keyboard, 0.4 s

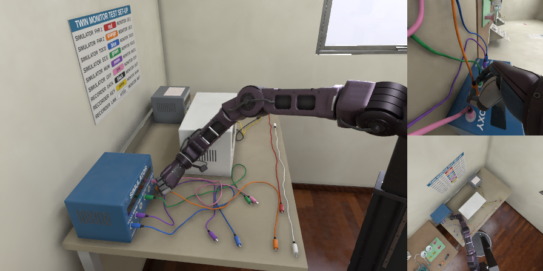R -175 621 725, -74 67 8, -15 -5 -99, 3, tips 15 28 90, 15 48 91, 6 38 52, -9 36 46, -19 36 42. Base. Camera 666, -2 49 87, 100 4 0

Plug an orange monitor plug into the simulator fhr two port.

> d1 r1 s1 x3
